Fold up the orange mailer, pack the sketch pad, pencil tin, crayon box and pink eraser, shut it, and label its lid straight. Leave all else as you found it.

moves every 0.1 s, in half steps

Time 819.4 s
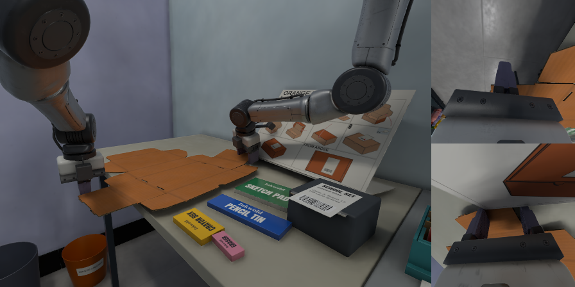C513 R530559447516592536550524417060e582498377 L416567381495600505579500561000e447477316

hold
hold
hold
hold
hold
hold
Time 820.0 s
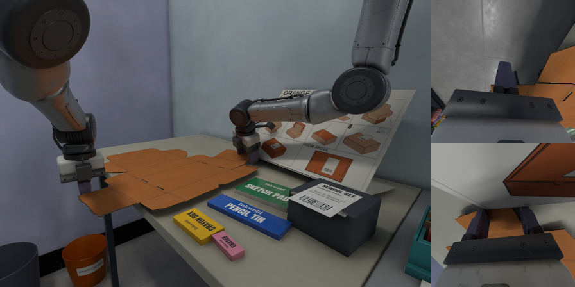C513 R530559447515592536550524417060e582498377 L416567381495600505579500561000e447477316

hold
hold
hold
hold
hold
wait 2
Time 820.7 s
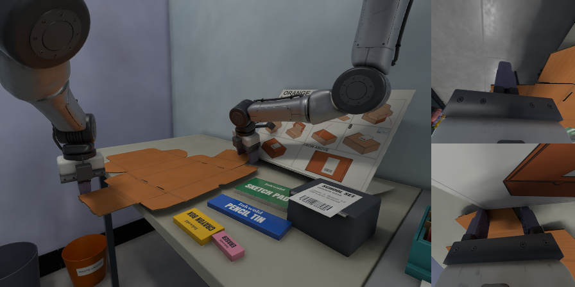C513 R530559447516592536550524417060e582498377 L416567381495600505579500561000e447477316

hold
hold
hold
hold
hold
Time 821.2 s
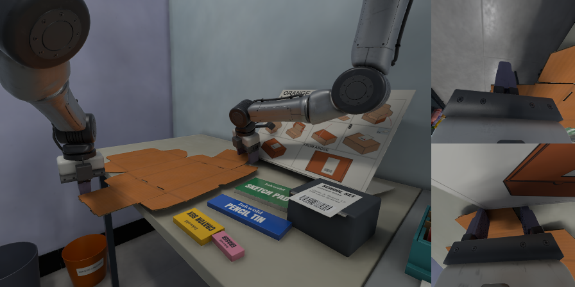C513 R530559447516592536550524417060e582498377 L416567381495600505579500561000e447477316

hold
hold
hold
hold
hold
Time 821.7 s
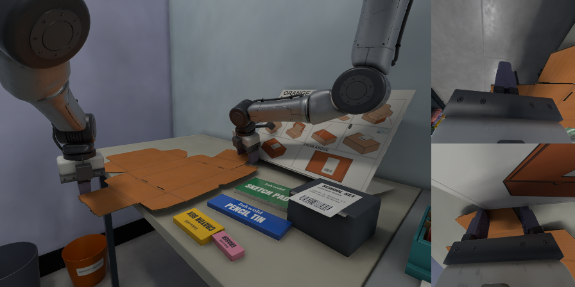C513 R530559447516592536550524417060e582498377 L416567381495600505579500561000e447477316

hold
hold
hold
hold
hold
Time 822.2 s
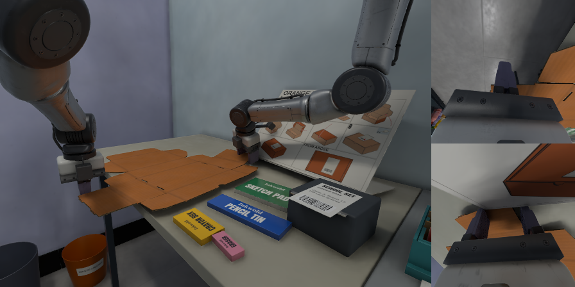C513 R530559447516592536550524417060e582498377 L416567381495600505579500561000e447477316

hold
hold
hold
hold
hold
hold
